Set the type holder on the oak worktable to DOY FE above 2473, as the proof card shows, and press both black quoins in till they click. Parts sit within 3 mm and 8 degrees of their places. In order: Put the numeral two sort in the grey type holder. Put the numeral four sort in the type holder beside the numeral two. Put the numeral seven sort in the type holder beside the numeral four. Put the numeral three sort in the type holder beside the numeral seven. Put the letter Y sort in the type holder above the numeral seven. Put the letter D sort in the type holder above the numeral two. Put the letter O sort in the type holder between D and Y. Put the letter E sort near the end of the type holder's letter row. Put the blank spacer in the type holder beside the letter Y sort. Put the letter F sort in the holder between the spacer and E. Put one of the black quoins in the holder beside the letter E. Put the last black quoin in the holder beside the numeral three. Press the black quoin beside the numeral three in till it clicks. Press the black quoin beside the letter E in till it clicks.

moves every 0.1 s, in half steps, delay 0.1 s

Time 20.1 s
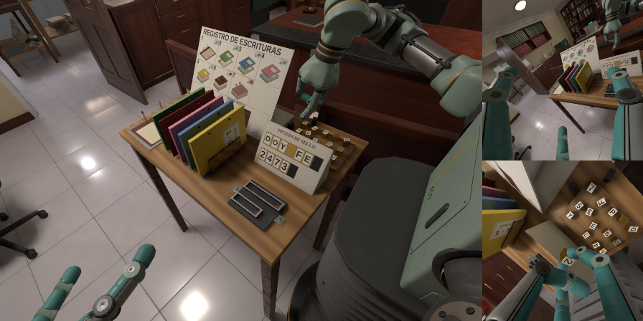C547 R531595379470595508585531457024t500528602i514509647m486507648e591562423 L448560274507507599600503493142t500582647i571459647m429459647e483612203

R399504398532432509500
R396526403525432490500
R395540409518434473500
R398554415512432460500
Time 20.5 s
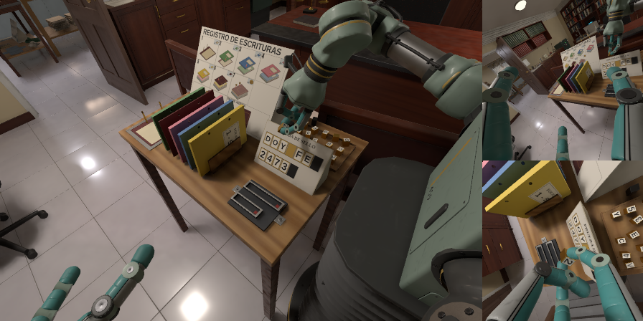C547 R513596362463592510593538501024t500528602i513509647m486507648e569558412 L448560274507507599600503493142t500582647i571459647m429459647e483612203

R398564421509432452500
R401574424504430449500
R406582430502430449500e388520382
R417590438499432458500e401534384
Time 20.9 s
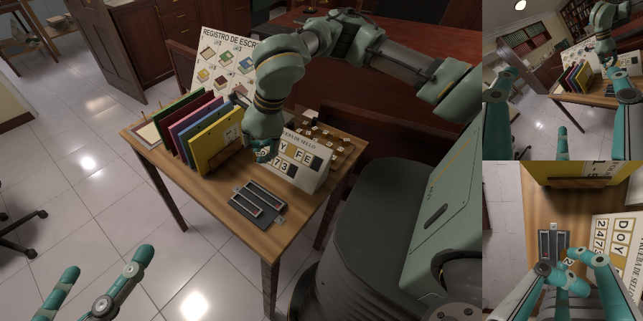C547 R496608348488599505591509541024t500528602i513509647m486507648e549558393 L448560274507507599600503493142t500582647i571459647m429459647e483612203

R433590450499438470500e424542401
R459574468499452484500e451540433
R481552485501468494500
R497526496
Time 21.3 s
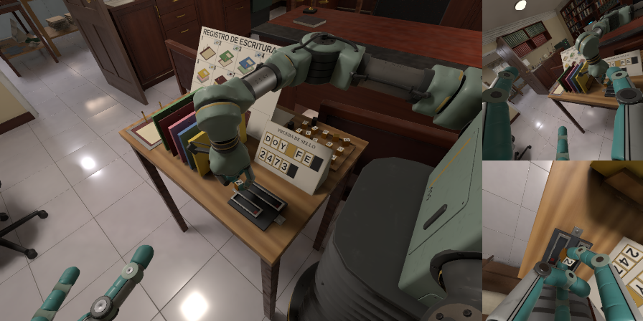C547 R485623339505600504571494570024t500528602i513509647m486507648e538564380 L448560274507507599600503493142t500582647i571459647m429459647e483612203

R502510500
hold
hold
hold
